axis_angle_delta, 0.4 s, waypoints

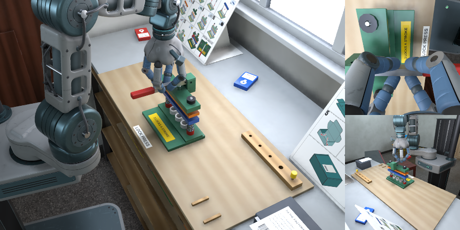R 437 48 188, -3 -1 -100, -82 58 2, 18, tips 0 -18 157, 18 0 156, 0 19 157, -19 0 157. Base. Camera 217 -793 826, 21 72 -66, 96 -29 -2

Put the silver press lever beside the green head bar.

position: 0.9 0.2 -0.1; rotation: 0.41 -0.91 -0.01 0.5; gripper: 0.3; thumb: 0.0 1.8 -0.9; index: -2.7 0.0 -1.6; middle: -0.2 -2.8 -1.7; ring: 2.9 0.0 -1.9
base: 0.0 0.0 0.0
